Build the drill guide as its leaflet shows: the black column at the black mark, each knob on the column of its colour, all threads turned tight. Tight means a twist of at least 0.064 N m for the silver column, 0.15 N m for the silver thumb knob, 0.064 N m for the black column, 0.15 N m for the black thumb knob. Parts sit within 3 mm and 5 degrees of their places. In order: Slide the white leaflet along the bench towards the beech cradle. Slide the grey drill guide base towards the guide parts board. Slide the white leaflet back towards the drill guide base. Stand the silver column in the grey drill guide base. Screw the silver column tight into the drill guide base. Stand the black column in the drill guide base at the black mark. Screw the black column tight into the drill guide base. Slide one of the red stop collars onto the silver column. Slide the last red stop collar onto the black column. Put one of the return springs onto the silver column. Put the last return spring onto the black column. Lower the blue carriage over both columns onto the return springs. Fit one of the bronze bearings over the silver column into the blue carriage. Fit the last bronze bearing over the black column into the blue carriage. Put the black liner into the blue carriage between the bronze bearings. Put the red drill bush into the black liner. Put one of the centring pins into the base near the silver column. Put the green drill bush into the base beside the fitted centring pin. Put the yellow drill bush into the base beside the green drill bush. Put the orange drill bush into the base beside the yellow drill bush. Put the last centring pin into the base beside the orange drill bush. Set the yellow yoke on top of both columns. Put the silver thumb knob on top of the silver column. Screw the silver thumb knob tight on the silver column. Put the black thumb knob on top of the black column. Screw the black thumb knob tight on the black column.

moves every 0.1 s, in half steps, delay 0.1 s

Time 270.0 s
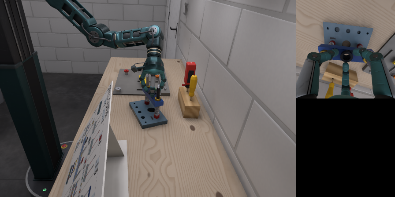C530 R509606447501600500502500600044t500469653i527515652m475514653e446554481

R500488500t500502500
R500472500
R499446502
R497422507500498500500
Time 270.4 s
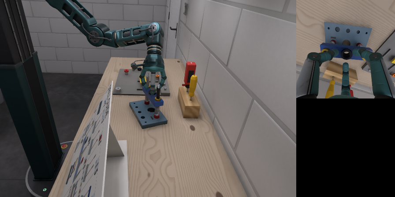C530 R509600448501600500502500600043t500470653i526515652m474515653e446554481

R491414525500490500500
R484418547500480500500
R472444572500466500500
R463472595500456500500
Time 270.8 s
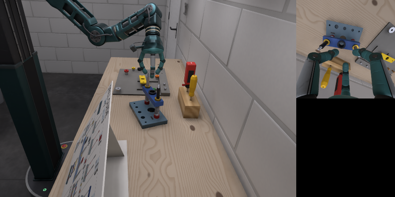C530 R506583457502600500488501599043t500470653i526515652m474515653e445556485

R458498611500450500500
R457514615500448500500
R457524613500446500500
R456528611502446500500
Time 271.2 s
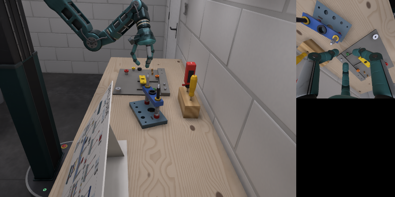C530 R497585481503600500451502587043t500470653i526515652m474515653e433566496

R458530611502446500500
R460534608500446500500
R460540608500446502500
R459544606500446502500
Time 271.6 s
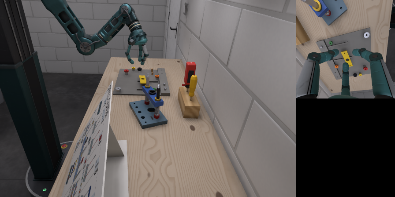C530 R488592505503600500420502561043t500470653i526515652m474515653e420574504

R459546604500444502500
R460546602500444502500
R460546602502444501500
R462546601502446501500
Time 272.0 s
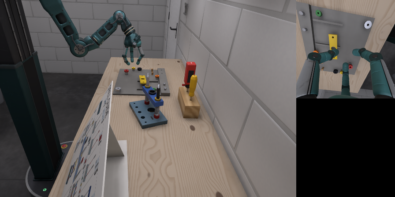C530 R479602527501600500403501522043t500470653i526515652m474515653e409577507

R462548601500446500500
R460548602500444500500
R464546593500450502500
R469542579500458502500
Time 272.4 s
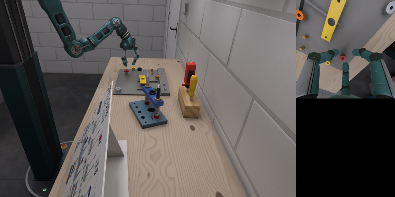C530 R471612549500600499402500482043t500470653i526515652m474515653e404579510

R480538554502472501500
R490536527502484500500
R497526507502494500500
R500510500
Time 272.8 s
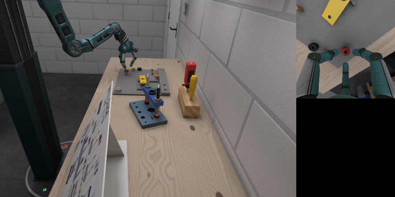C530 R468620557500600500405500468043t500470653i526515652m474515653e402579510

hold
hold
R500500500
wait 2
R500516500t500501500i499499500m502499500
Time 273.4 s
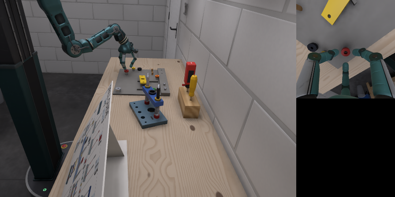C530 R468620557500600500405500468043t500470653i526515652m474515653e402579510

R500532500t500505499i495497499m506496498
R500536500t500501500i499499500m501499500
R500528500
R500516500
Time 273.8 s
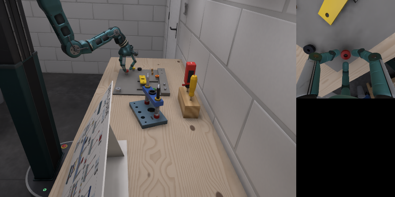C530 R468626557500600500405500468036t500473652i523513652m478513652e401579509

hold
hold
hold
Rt500505500i496498500m505497500
hold
